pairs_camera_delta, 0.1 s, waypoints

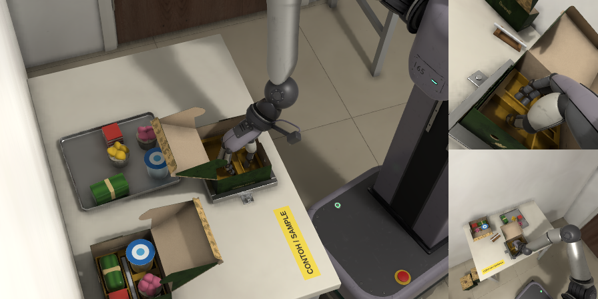R 31 35 1551, 1 69 73, -95 24 -21, 23, tips 13 21 105, 20 58 106, 5 57 105, -8 34 51. Base. Camera 1311, 4 -57 -82

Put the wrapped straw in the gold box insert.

position x=+1 y=-6 z=-9 rotation rx=-0.1 ry=+0.2 rz=+0.2 grip=+1 thumb thumb_x=+0 thumb_y=+0 thumb_z=+0 index index_x=+0 index_y=+0 index_z=+0 middle middle_x=+1 middle_y=+0 middle_z=+0 ring ring_x=+0 ring_y=+0 ring_z=+3 | base forward=+0 left=+0 turn_left=+0.0
